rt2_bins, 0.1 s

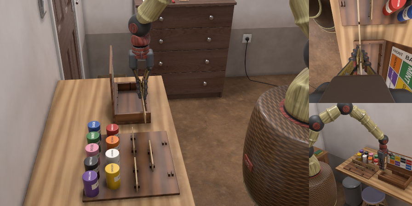R 504 -376 124, -1 3 -100, 100 -3 -1, 3. Base. Camera 623 752 809, -12 -83 -54, -99 15 0

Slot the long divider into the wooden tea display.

0 132 110 130 128 128 128 255 128 128 128
